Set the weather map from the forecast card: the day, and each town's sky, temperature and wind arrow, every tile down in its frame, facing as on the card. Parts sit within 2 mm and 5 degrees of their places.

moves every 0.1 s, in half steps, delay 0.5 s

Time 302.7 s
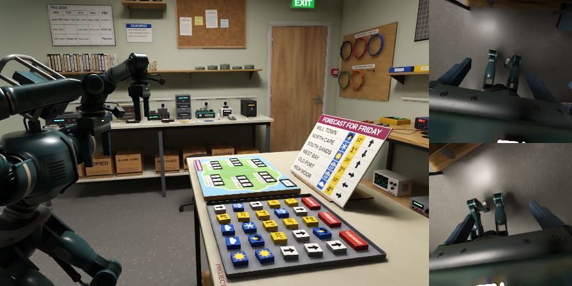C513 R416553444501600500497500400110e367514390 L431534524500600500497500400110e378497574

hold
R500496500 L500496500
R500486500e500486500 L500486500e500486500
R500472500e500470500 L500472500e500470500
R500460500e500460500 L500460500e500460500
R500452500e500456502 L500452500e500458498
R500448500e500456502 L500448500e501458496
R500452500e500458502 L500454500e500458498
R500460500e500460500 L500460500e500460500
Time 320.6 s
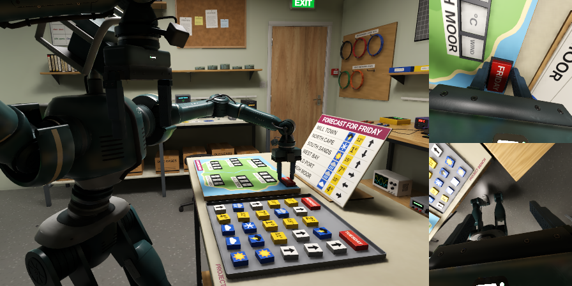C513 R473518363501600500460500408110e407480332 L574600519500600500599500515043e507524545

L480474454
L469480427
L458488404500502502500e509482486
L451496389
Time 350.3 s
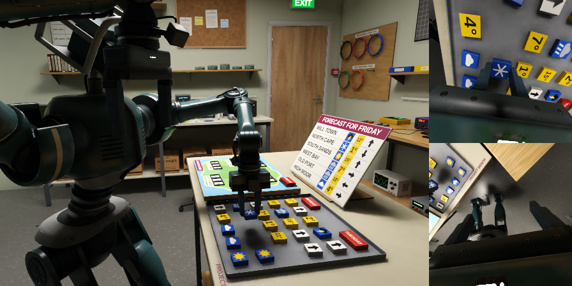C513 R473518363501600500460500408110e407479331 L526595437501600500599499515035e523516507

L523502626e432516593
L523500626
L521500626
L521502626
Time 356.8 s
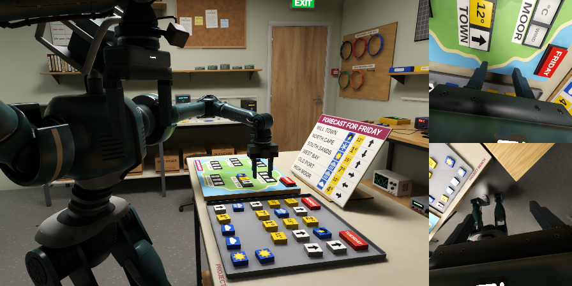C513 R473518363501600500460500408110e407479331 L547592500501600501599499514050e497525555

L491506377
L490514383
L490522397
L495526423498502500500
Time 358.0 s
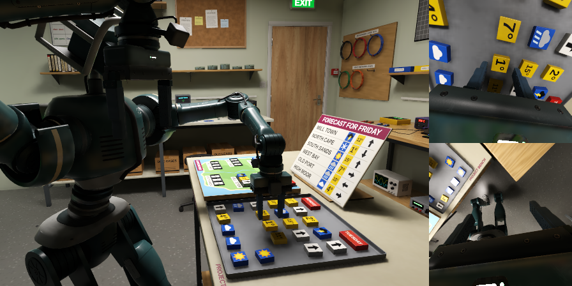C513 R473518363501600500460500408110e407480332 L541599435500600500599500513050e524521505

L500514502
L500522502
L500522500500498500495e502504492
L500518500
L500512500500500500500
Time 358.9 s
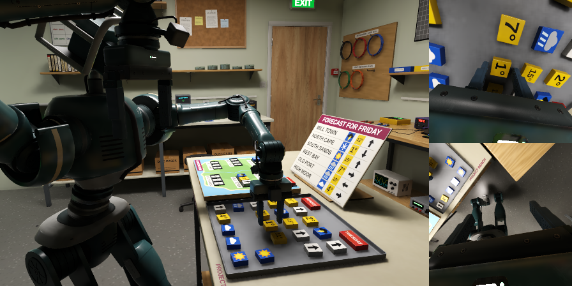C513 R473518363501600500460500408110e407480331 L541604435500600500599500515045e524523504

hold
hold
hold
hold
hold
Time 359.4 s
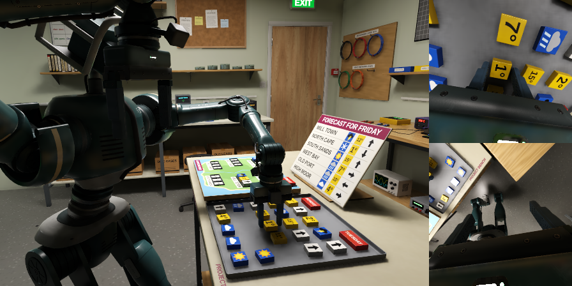C513 R473518363501600500460500408110e407479331 L541605435500600500599500515045e524523504

L500490500
L500478500
L499466504
L500458510
L504454530
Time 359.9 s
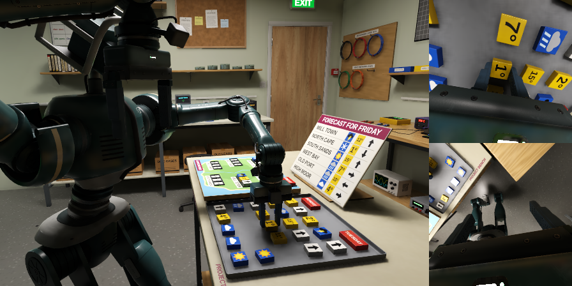C513 R473518363501600500460500408110e407479331 L541605435500600500599500515035e524523504

L506458557
L507472586
L510486609
L511496622e459498601
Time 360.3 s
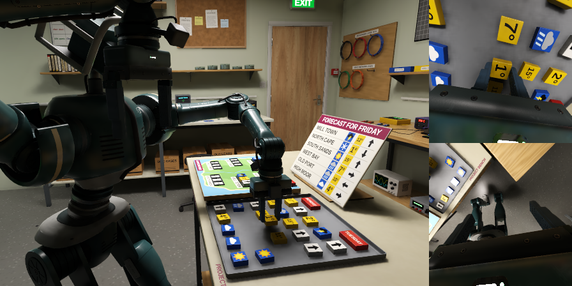C513 R473518363501600500460500408110e407479331 L541600436500600500599500515035e524521505

L513498624
L513500624
L513502626
L511502625
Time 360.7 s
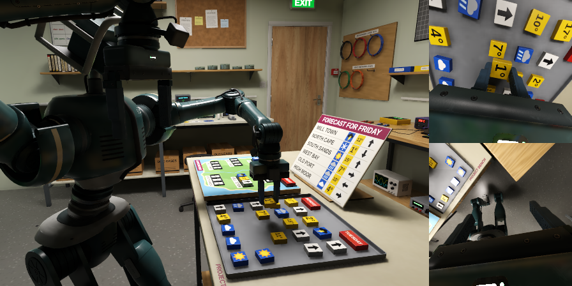C513 R473518363501600500460500408110e407479331 L543592450500600500599500515035e521518517

L511500625
L513500626
L513500626
L513500624
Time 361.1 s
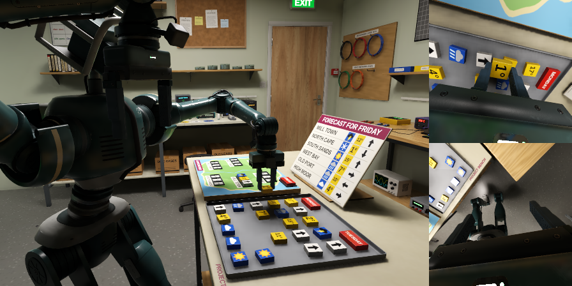C513 R473518363501600500460500408110e407480331 L546592477500600499599500515035e511519539

L513500624
L513502626
L513500626
L511500625
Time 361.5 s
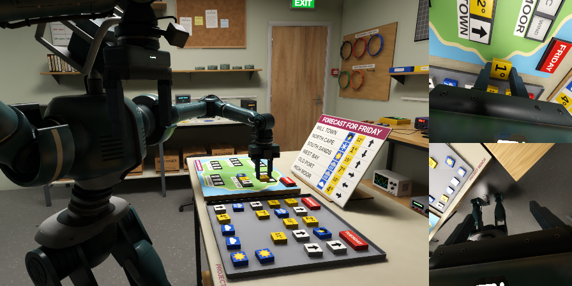C513 R473518363501600500460500408110e407480331 L548592500500600499599500515035e497525555

L511500623
L513502624
L513500624
L513502624
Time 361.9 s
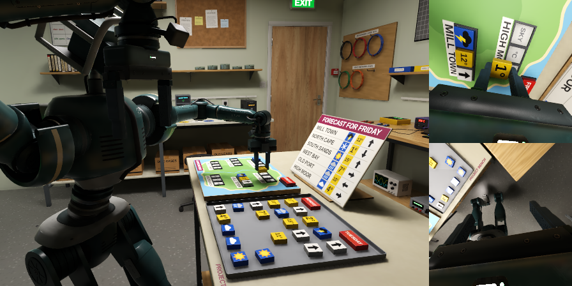C513 R473518363501600500460500408110e407480331 L551592531500600500599500515035e485530563

L512502618
L512506601
L511510580
L507516551
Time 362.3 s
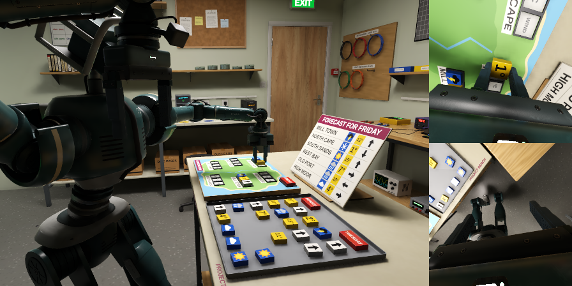C513 R473518363501600500460500408110e407480331 L554592558500600500599500515035e480531566

L505516524
L505514507
L502510502
L500506500
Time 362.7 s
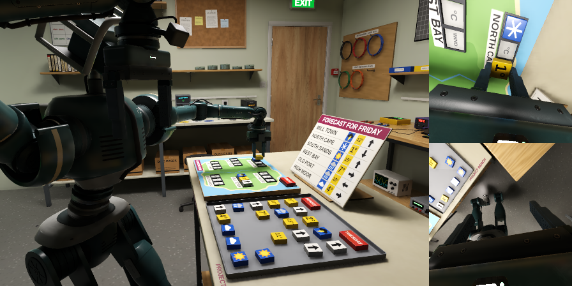C513 R473518363501600500460500408110e407480331 L556593582500600500599500515035e483531564

hold
hold
hold
L500504500
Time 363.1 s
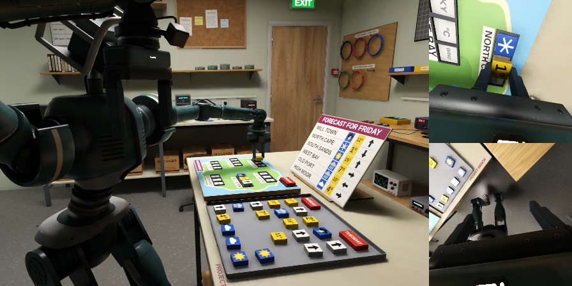C513 R473518363501600500460500408110e407480331 L557596587500600500599500515035e487530562

L500510500
L500512500500498500500
L500512500
L500512500
L500512498
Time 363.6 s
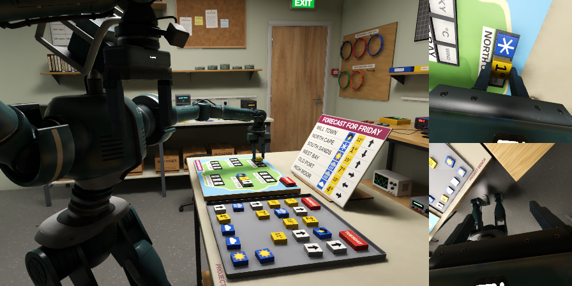C513 R473518363501600500460500408110e407480331 L557596587500600500599500515035e487530562

hold
L500504500
hold
hold
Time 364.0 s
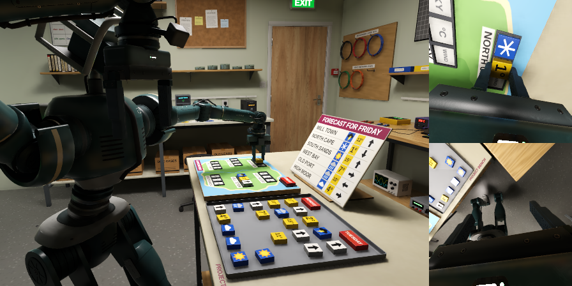C513 R473518363501600500460500408110e407480331 L557599587500600500599500516035e487531562

L500500500500500500510
L500500500500500500508
hold
hold
hold
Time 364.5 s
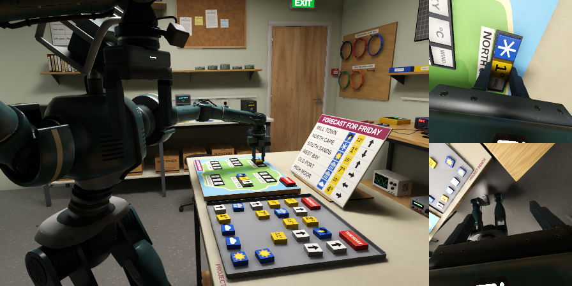C513 R473518363501600500460500408110e407480331 L557600587500600500599500516035e488531562

hold
L500498500500500500507
L500492500
L500486500
L501478496500498500500
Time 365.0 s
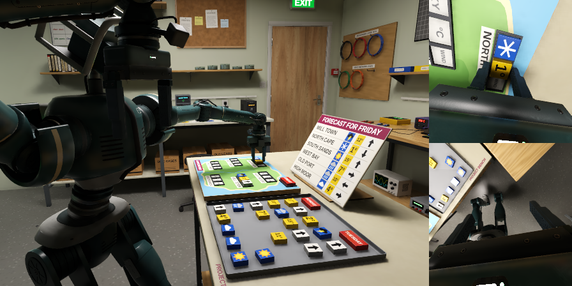C513 R473518363501600500460500408110e407480331 L557600587500600500599500516043e488531562

L502472490500494500500
L504470474498482500500
L504474456498470500500
L506484436500456500500
L508492418500446502500
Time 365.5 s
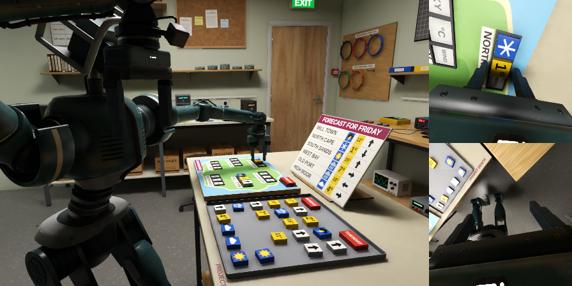C513 R473518363501600500460500408110e407480331 L557599587500600500599500516050e487531562

L510498410500440502500
L511500408500438502500
L511500408498436500500
L509500408498436500500
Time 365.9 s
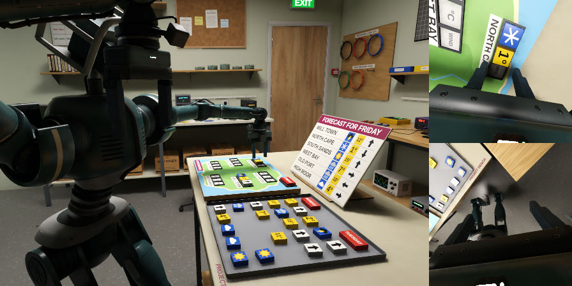C513 R473518363501600500460500408110e407480331 L558593581500600500596500528050e485530563

L509500408500436502500
L511498406500436502500
L511498406498436500500
L511500408498436500500
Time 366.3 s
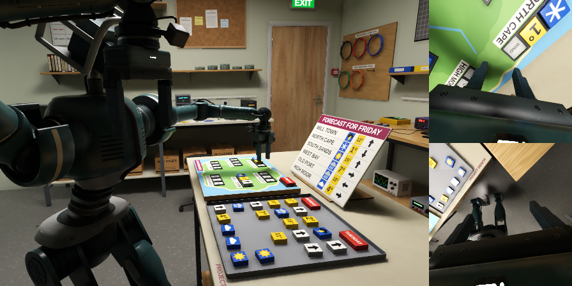C513 R473518363501600500460500408110e407480331 L560592563500600500576500565050e485530563

Re502500500 L510500410500438500500e536488475
L511500408500438500500e540486470
L511498406498436500500e540490468
L511500408498436502500e541488462
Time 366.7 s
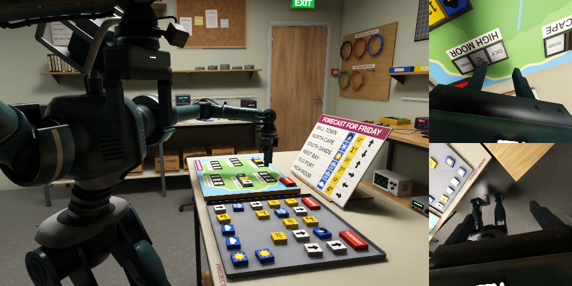C513 R473518363501600500460500408110e407480331 L562592543500600500538500592050e489529561

L511500408500436502500e542488458
L511498408500436500500
L511498408500438500500
L511498408498438500500
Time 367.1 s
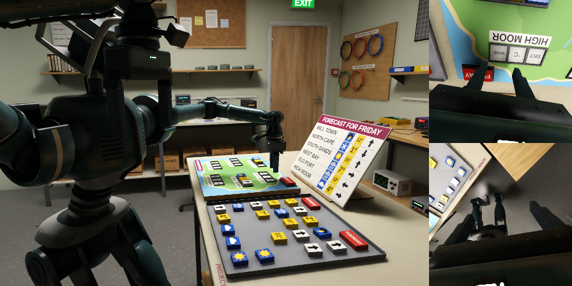C513 R473518363501600500460500408110e407480331 L564592523501600500493500600050e496527555

L511500408498436500500
L511500408500436500500
L511500408500438500500
L509502408498438500500
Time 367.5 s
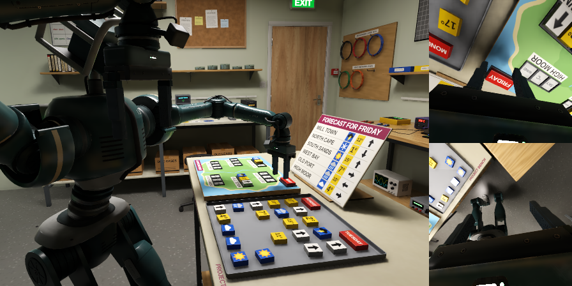C513 R473518363501600500460500408110e407480332 L566592503500600500448500585050e505525546

L510510412498438500500
L511518416500442500500
L507526434500454500500
L505528452498468500500
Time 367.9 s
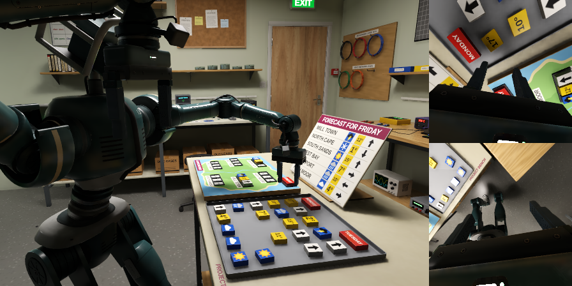C513 R473518363501600500460500408110e407480332 L568592483500600500415500553050e514524534

L503522476498482500500
L502516490
hold
L500504500500500500500
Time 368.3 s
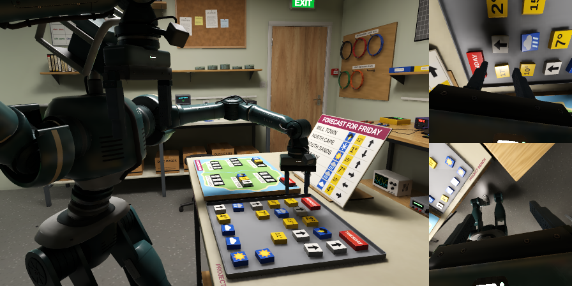C513 R473518363501600499460500408110e407480332 L569593466500600500401500516050e521525519

hold
hold
L500506500
L500514500500498500500
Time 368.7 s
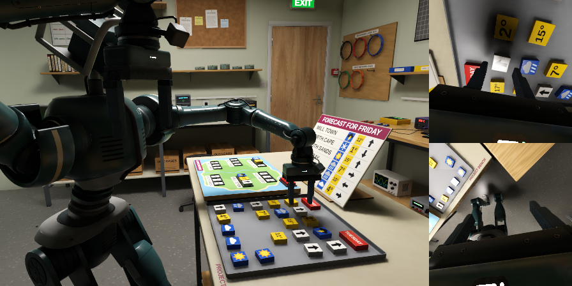C513 R473518363501600500460500408110e407480332 L570598457500600500400500495050e523527513

L500522500
L500524500500498500495
L500520500
L500514500
hold
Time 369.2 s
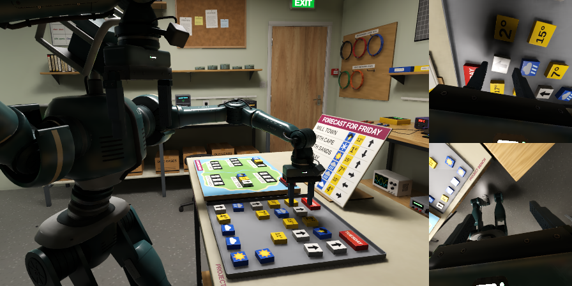C513 R473518363501600500460500408110e407480332 L570600457500600500400500495050e523528513

hold
L500500500500500500482
hold
hold
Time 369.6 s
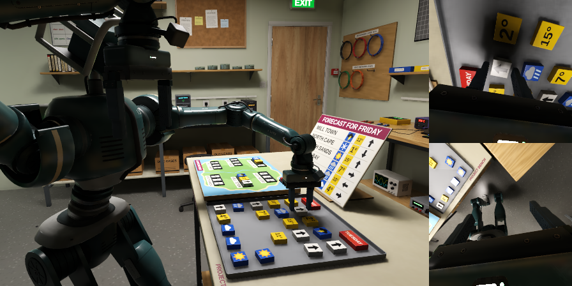C513 R473518363501600500460500408110e407480332 L570604457500600500400500493045e523530512

hold
hold
hold
L500490500
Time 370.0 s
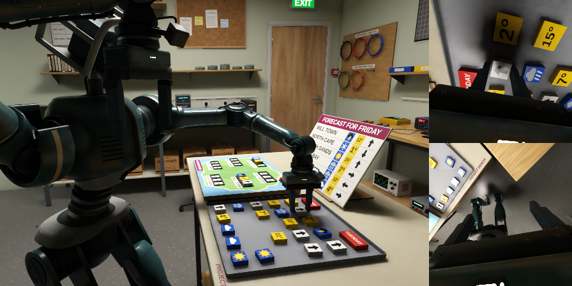C513 R473518363501600500460500408110e407480332 L570605457500600500400500493041e523530512

L500478500
L500464502500502500500
L499458506500506500500e495474511
L498454520500514500500
L496458538500526500500
L493472558502542500500
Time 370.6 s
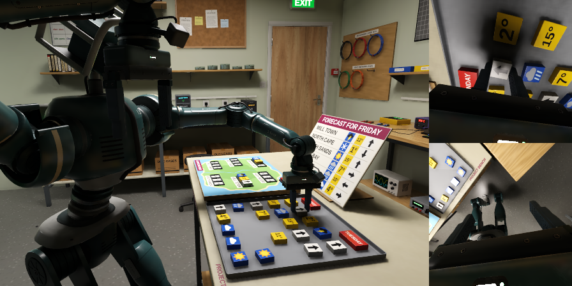C513 R473518363501600500460500408110e407480332 L570605457500600500400500493035e523530512

L494484572502554500500
L492494580500558500500
L492498582500560500500
L492500582500562500500
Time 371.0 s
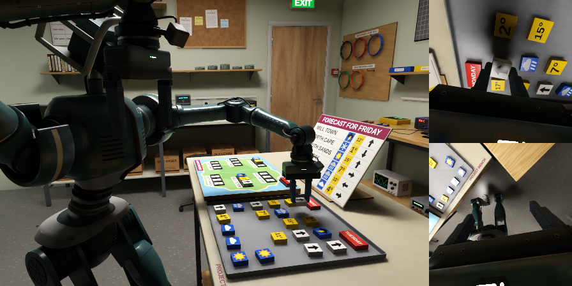C513 R473518363501600500460500408110e407480331 L570596459500600500400500499035e522525515

L492500582500562500500
L491500584502562500500
L491500584502562500500
L491502584500562500500
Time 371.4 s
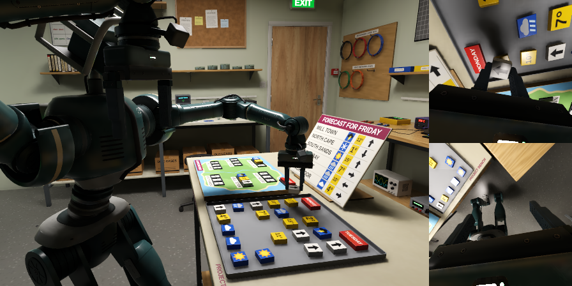C513 R473518363501600500460500408110e407480331 L569592471500600500404500529035e518524528

L491502584500562500500
L489500584502562500500
L492500582502562500500
L492500582500562500500
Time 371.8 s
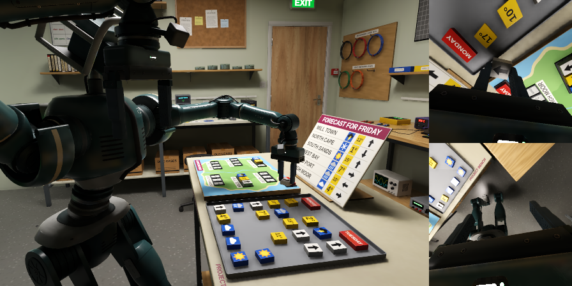C513 R473518363501600500460500408110e407480331 L567591491500600500431500573035e511525540

L491502584500562500500
L491500584500562498500
L492500582500564498500
L492500582500564500500
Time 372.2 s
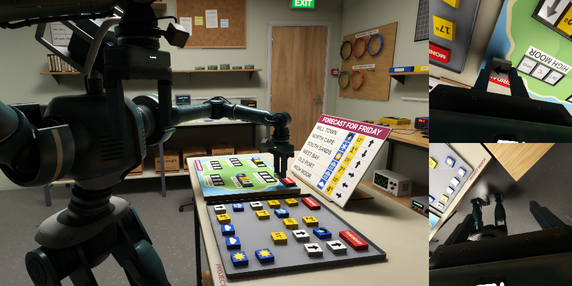C513 R473518363501600500460500408110e407480331 L565592510500600500471500596035e502527550

L491502584502562500500
L491502584502562500500
L492500582500562500500
L492500582500562500500
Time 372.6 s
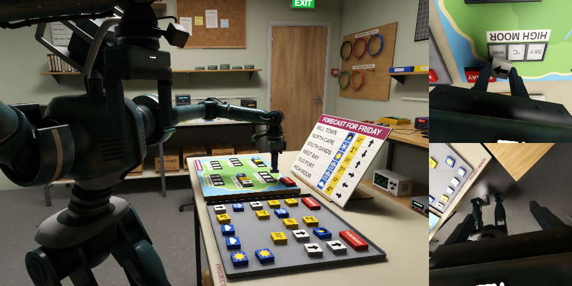C513 R473518363501600500460500408110e407480331 L563592528500600500516500599035e495529557

L492500582500562498500
L492500582500562498500
L490502580502560500500
L493508568502552500500
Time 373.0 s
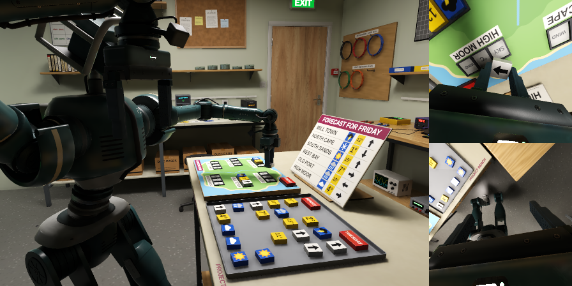C513 R473518363501600500460500408110e407480331 L562592543500600500554500584035e489530561

L496512554500542500500
L496516534500528500500
L498516516502514500500
L501514504
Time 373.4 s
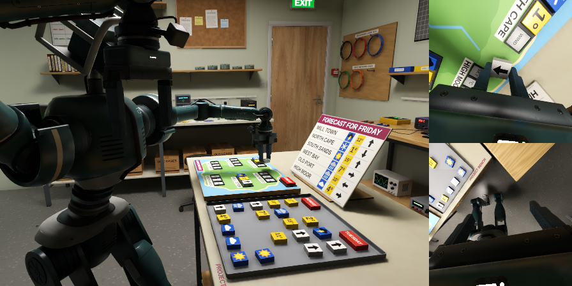C513 R473518363501600500460500408110e407480331 L560592564500600500588500547035e485530563

L500510500500502500500
hold
hold
L500500500
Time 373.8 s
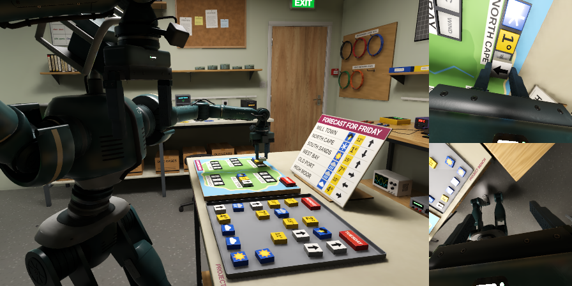C513 R473518363501600500460500408110e407480331 L559593575500600500598500519035e485530563

hold
hold
L500506498
L500510498
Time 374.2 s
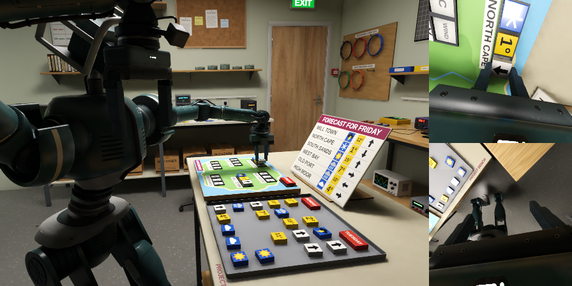C513 R473518363501600500460500408110e407480331 L559596576499600500599500515035e486531563

L500514500
L500514500
L500514500
L500512500
hold
L500502500
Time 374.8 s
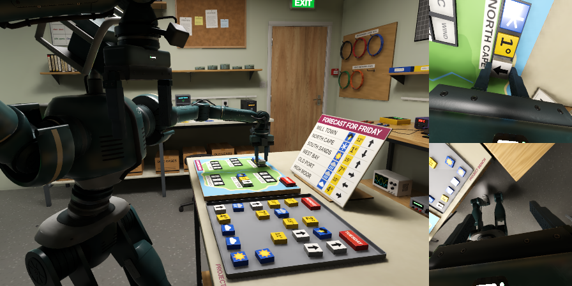C513 R473518363501600500460500408110e407480331 L559597576499600500599500515035e486531563

hold
hold
L500500500500500500510
L500500500500500500508
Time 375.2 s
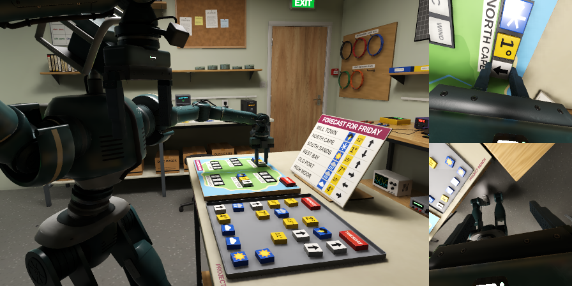C513 R473518363501600500460500408110e407480331 L559600576500600500599500515035e486531562

hold
hold
L500496500500500498507
L500490500
L500482498
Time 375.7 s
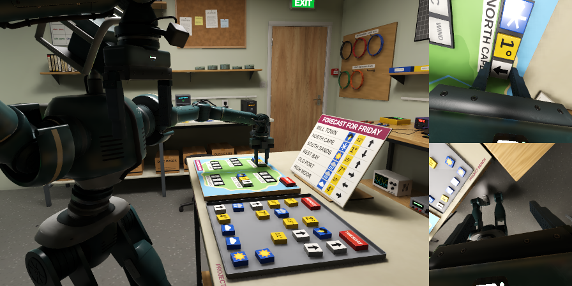C513 R473518363501600500460500408110e407480331 L559600576499600500599501515044e486531562

L499474494
L497470477
L492472453
L489478424
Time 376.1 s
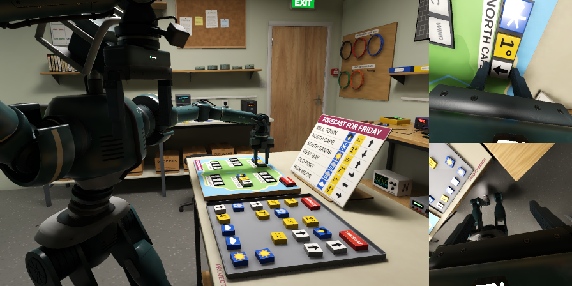C513 R473518363501600500460500408110e407480331 L559600576500600500599500515048e486531563

L484490398500498502500
L482496381
L481500377500498502500
L482500373498498500500
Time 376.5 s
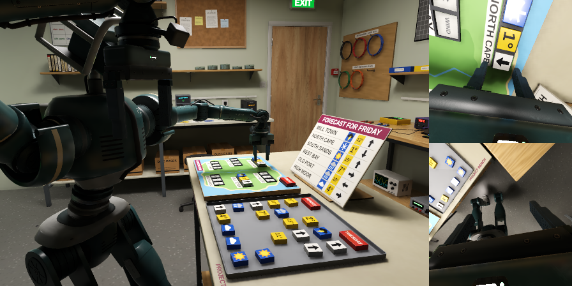C513 R473518363501600500460500408110e407480331 L558594572501600500599499515050e484531563

L482500371498498500500
L480500372
L482500373500498502500
L481500375
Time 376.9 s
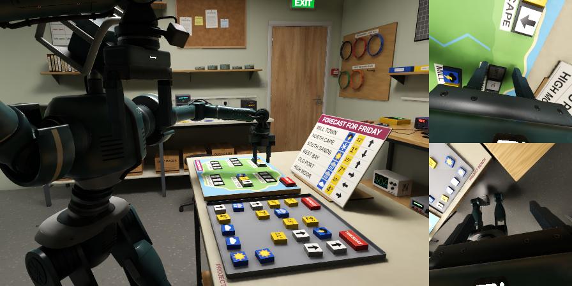C513 R473518363501600500460500408110e407480331 L555592550500600501599500516050e481530565

Re502500500 L481500375500498500500e554492463
L481500375
L482498373498498500500
L480502372
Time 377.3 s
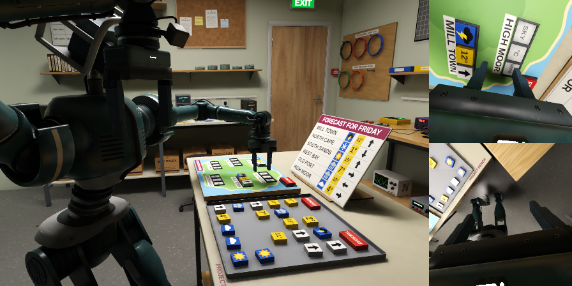C513 R473518363501600500460500408110e407480331 L550592523500600500599500517050e485530563

L481500375498498500500
L481500375500496500500e563490420
L481500375
L484498373
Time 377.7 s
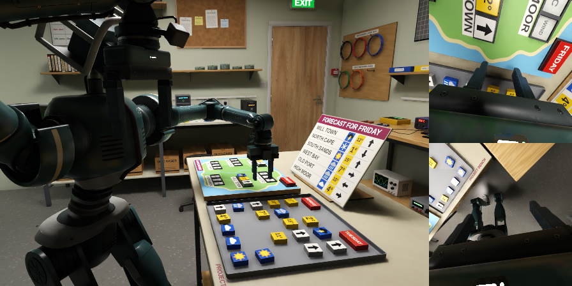C513 R473518363501600499460500408110e407480331 L547592499501600501598499518050e497529555

L481500375498498500500
L481500375
L481500375
L479500374500498500500
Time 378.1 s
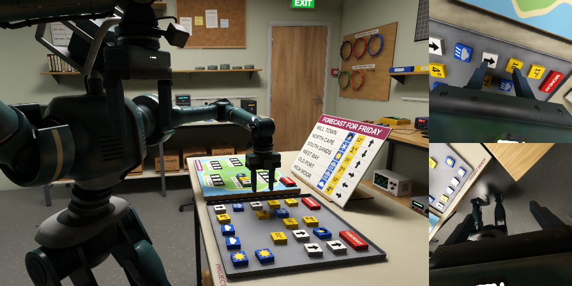C513 R473518363501600499460500408110e407480331 L541592468500600501598500520050e511529540

L480500372
L481506377498498500500e504500382
L482514381
L487522396
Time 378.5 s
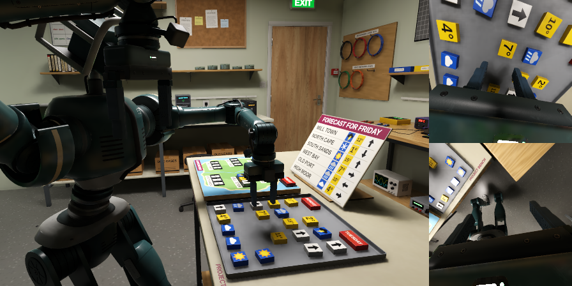C513 R473518363501600499460500408110e407480331 L537592441500600500598500521050e522528517

L489528422
L495526452
L499518477
L499512494500498500500
